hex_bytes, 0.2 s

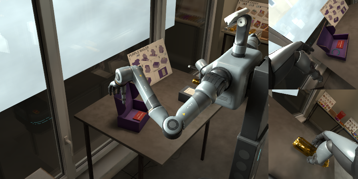R 507 1186 2021, -1 100 1, 57 -1 82, 40, tips 17 16 123, 26 73 125, 6 73 125, -15 73 121. L -81 943 1450, 1 100 -1, 43 -2 -90, 93, tips 16 8 123, 29 -102 125, 6 -101 125, -17 -101 121. Camera 1263, 0 53 85, 100 0 0

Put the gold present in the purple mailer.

88069367280680B5A5BDB800800800800800800800800800800800800800800800800800800082800800800800800800800800800800800800
